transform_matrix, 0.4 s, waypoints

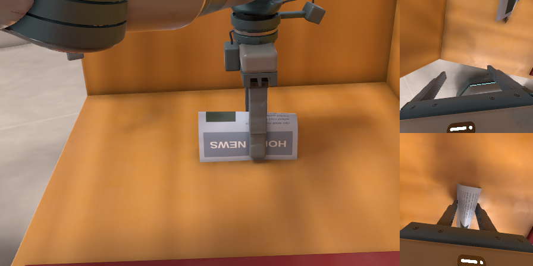R 748 -101 23, 0 0 -100, -35 -94 0, 52. L 510 107 166, 0 0 -100, 0 -100 0, 128. Camera 428 -754 439, 29 83 -48, 93 -36 -5
right matrix: 0.937 -0.350 -0.002 0.748 -0.350 -0.937 -0.002 -0.101 -0.001 0.002 -1.000 0.023; gripper: 0.052
left matrix: 1.000 -0.001 -0.002 0.510 -0.001 -1.000 0.000 0.107 -0.002 0.000 -1.000 0.166; gripper: 0.128

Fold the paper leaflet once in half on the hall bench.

right matrix: 0.937 -0.350 -0.002 0.748 -0.350 -0.937 -0.001 -0.101 -0.002 0.001 -1.000 0.028; gripper: 0.037
left matrix: 1.000 -0.001 -0.001 0.510 -0.001 -1.000 0.001 0.107 -0.001 -0.001 -1.000 0.166
